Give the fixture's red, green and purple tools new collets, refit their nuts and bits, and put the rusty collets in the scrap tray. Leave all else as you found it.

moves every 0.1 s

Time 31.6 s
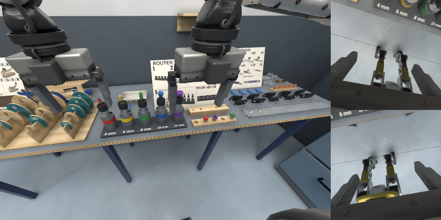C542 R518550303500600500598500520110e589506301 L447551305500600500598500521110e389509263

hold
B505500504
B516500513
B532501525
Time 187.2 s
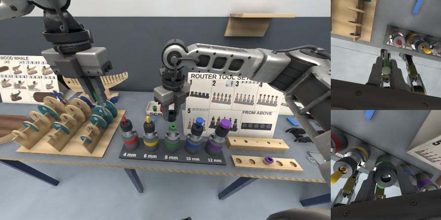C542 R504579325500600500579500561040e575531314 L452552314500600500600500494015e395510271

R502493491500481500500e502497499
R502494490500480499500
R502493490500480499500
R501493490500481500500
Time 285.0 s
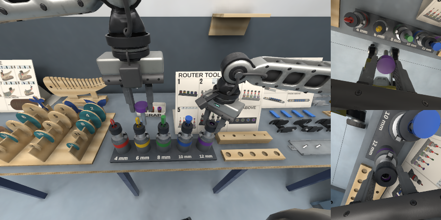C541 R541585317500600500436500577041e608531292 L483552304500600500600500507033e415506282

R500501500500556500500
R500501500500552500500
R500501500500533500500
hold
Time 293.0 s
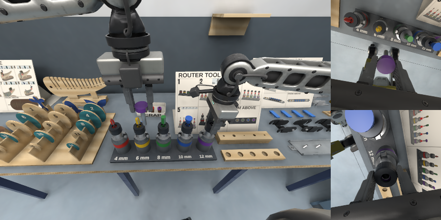C542 R541586317500600500502500600041e608531292 L483552304500600500600500507033e415506282

R500499500500500500513
hold
hold
hold
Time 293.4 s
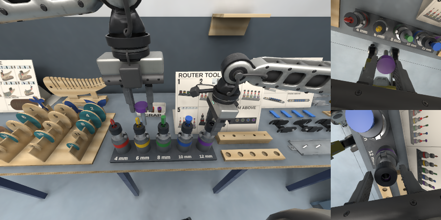C542 R541586317500600500502500600054e609531292 L483552304500600500600500507033e415506282

R500500500500496500500
R500500500500476500500
R500500500500455500500
R500500500500445500500e500500500
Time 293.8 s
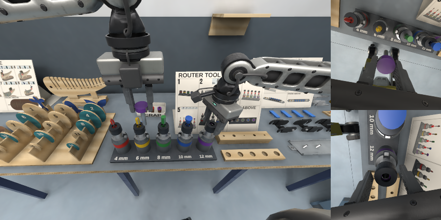C542 R541586317500600500459500591054e609531292 L483552304500600500600500507033e415506282

R500500500500444500500
R500500500501443500500
R500501500501443500500e499499500
R500500500500443500500
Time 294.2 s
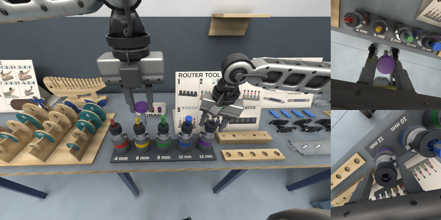C542 R541586317500600500405500531054e609531292 L483552304500600500600500507033e415506282

R500500500500443500500
R500500500500443500500
R500500500500443500500
R500500500501443500500e499498500
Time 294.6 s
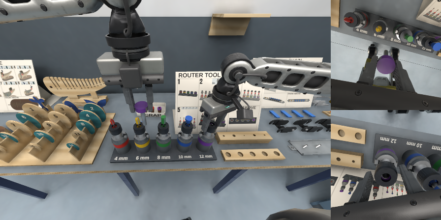C542 R541586317500600499408500460054e608532292 L483552304500600500600500507033e415506282

R500500500501443500500
R500500500500443500500
R500500500500444499500
R500500500500444500500
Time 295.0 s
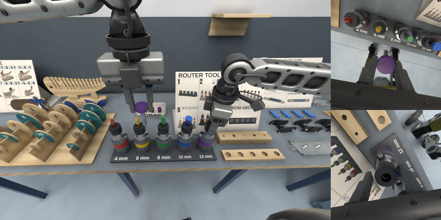C542 R541586317500600500478500402054e608532292 L483552304500600500600500507033e415506282

R500500499500443500500e501499499
R501500500500443500500
R500500500500443500500
R500500500500443500500
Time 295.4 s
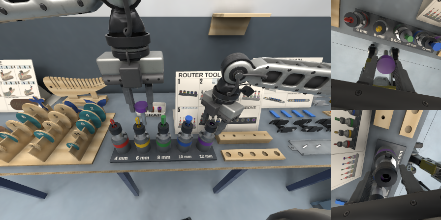C542 R541586317500600500558500418054e609532292 L483552304500600500600500507033e415506282

R500500500501443500500
R500500500500443500500e500499500
R500500500500443499500
R500500500500443500500
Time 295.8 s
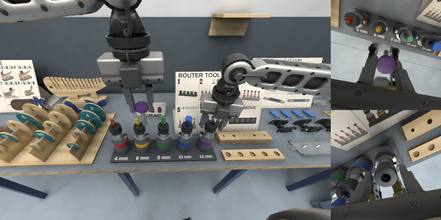C542 R541586317500600500599500489054e609533292 L483552304500600500600500507033e415506282

R500500500500443500500
R500500500500443500500e500499500
R500500500501444500500
R500500500501450500500
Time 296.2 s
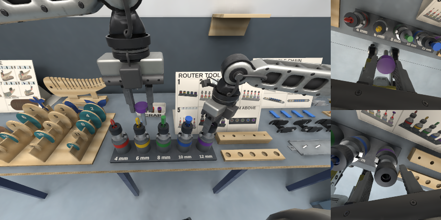C542 R541586317500600500576500565054e609533292 L483552304500600500600500507033e415506282

R500500500500458499500
R500500500500475499500
R500500500500491500500
hold
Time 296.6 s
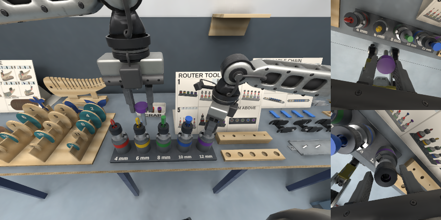C542 R541586317500600500553500585054e609534292 L483552304500600500600500507033e415506282

R500500500500500500460
R500500500500500500460
R500500500500500500460
R500500500500501500490
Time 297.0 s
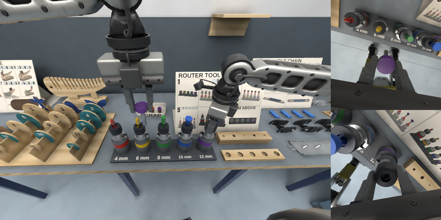C542 R541586317500600500553500585040e609534292 L483552304500600500600500507033e415506282

R500500500500504500490
R500500500500523500490
R500500500500543500500e500498500
R500500500500554500500
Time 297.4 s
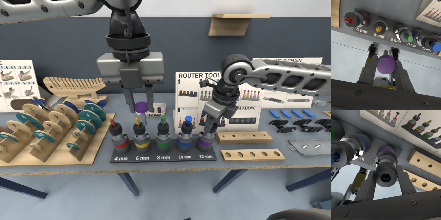C542 R541586317500600500577500564040e609534292 L483552304500600500600500507033e415506282

R500500500500556500500
R500500500500556501500e500497499
R500500500500555501500
R500500500500556501500
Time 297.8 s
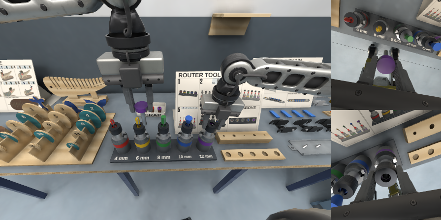C542 R541586317500600500597500478040e609532292 L483552304500600500600500507033e415506282

R500500500500556501500
R500500500500556501500
R500500500500556500500e500497500
R500500500500556500500
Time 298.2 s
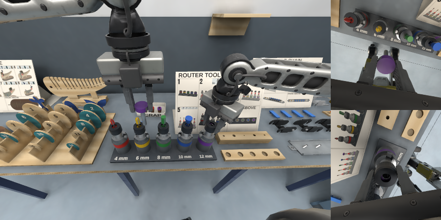C542 R541586317501600500550499413040e608533292 L483552304500600500600500507033e415506282

R500500500500556501500
R500500500500556501500
R500500500501556500500
R500500500500556500500e501497499
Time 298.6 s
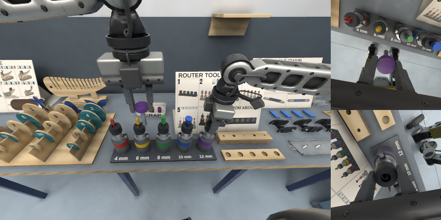C542 R541586317501600500470500404040e608533292 L483552304500600500600500507033e415506282

R500500500500555500500
R500500500501556500500
R500500500501556500500
R500500500501556500500
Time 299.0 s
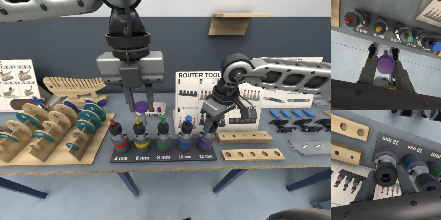C542 R541586317500600500410500456040e608532292 L483552304500600500600500507033e415506282

R500500500500556500500e501496499
R500500500500556500500
R500500500500556500500
R500500500500555500500
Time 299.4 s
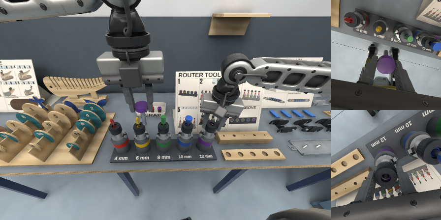C542 R541586317500600499407500536040e608531292 L483552304500600500600500507033e415505282

R500500500500556500500
R500500500500556500500
R500500500500556500500e499495500
R500500500500556500500
